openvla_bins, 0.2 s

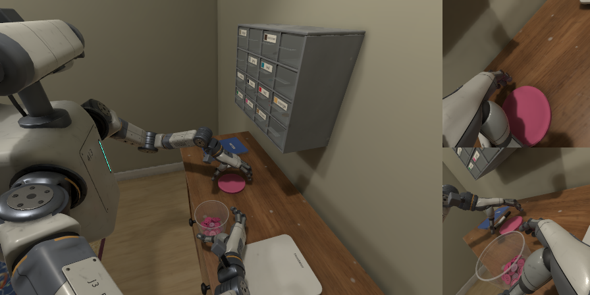R -14 231 630, -58 -11 80, 76 -42 49, 96, tips 15 -18 119, 21 114 118, 4 118 118, -13 119 114, -28 115 94. L 42 131 832, 2 84 54, -100 3 -1, 96, tips 15 27 114, 21 -119 116, 4 -120 117, -13 -120 113, -28 -116 94. Camera 592, 0 -84 -55

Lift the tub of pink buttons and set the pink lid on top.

122 128 136 128 128 128 255 128 128 128 128 128 128 128 128 128 128 128 128 128 128 128 129 135 133 128 128 128 255 128 126 129 128 128 127 128 129 128 128 128 128 128 128 128
